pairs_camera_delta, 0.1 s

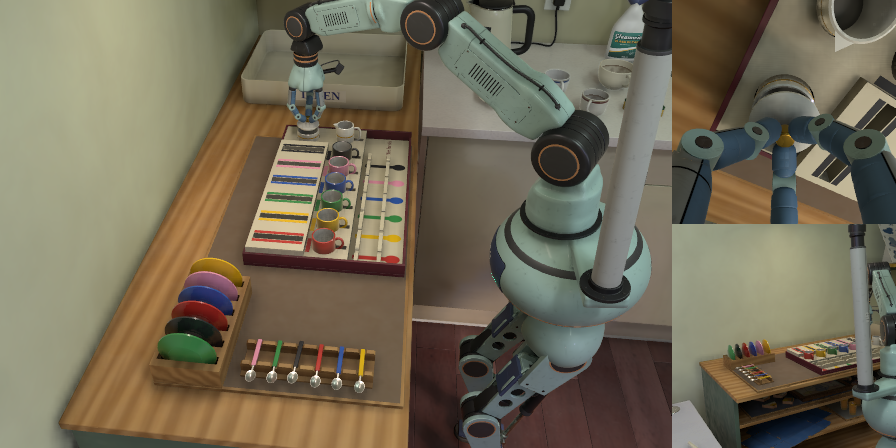R -73 -280 1668, 1 77 64, -11 63 -77, 8, tips 0 -11 146, 11 6 146, -11 7 146. Base. Camera 940, 0 -78 -63

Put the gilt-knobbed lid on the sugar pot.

position x=+1 y=+1 z=+2 grip=-8 thumb thumb_x=+0 thumb_y=+11 thumb_z=-5 index index_x=-13 index_y=-8 index_z=-8 middle middle_x=+13 middle_y=-8 middle_z=-7 | base forward=+0 left=+0 turn_left=+0.0
